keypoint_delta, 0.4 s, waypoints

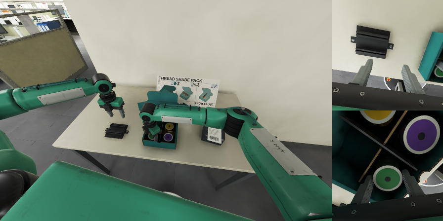R -80 588 352, 0 100 0, 61 0 -79, 59. L -278 476 417, 0 100 0, 99 0 -12, 59. Base. Head 14 46. Camera 649, 0 72 69, 100 0 0

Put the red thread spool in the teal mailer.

R509449499500499501501499502 L500500500 B500500500
